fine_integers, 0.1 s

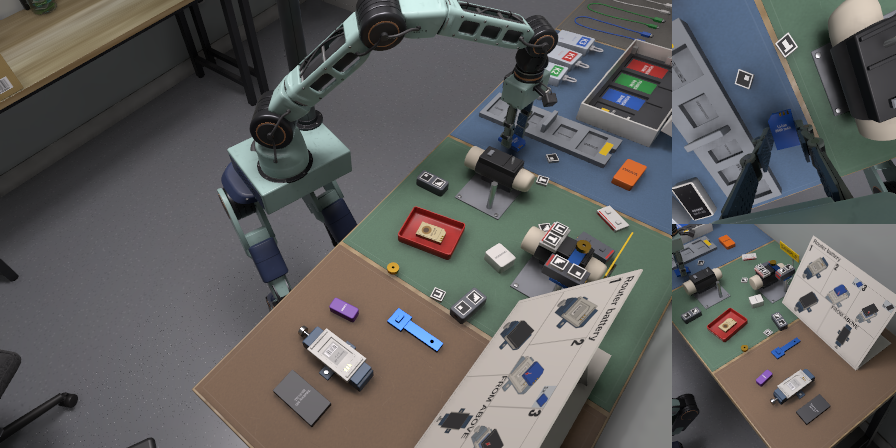R 331 517 50, 0 1 -100, 12 -99 -1, 39. Base. Camera 955 -334 954, -56 28 -78, 54 84 -9
33088,51710,4992,-31237,-1885,9,3878,0,0,0

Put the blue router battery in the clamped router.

33198,51449,9892,-31229,-2021,10,3040,-7,-1,0
